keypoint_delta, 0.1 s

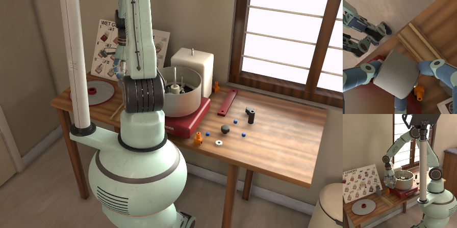R -212 779 1276, -7 98 -20, 7 20 98, 54, tips 0 -35 146, 30 19 146, -29 18 146. Base. Camera 979, -1 61 79, 100 2 0

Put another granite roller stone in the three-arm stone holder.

R530462502529499507495496476t500532485i460476475m538474474 B500500500
